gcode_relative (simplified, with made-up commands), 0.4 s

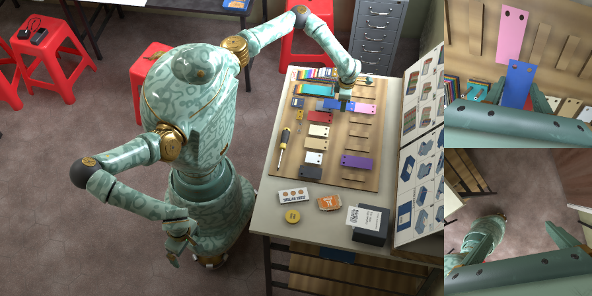R 317 -474 228, 0 0 -100, 0 -100 0, 110. L 480 422 72, 1 0 -100, 29 -96 0, 51. Base. Camera 871 -901 1701, -36 45 -82, 85 51 -9

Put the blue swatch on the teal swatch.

T2 G91 G1 X-79.6 Y45.7 Z13.0 A0.0 B0.0 C0.0 S41.8
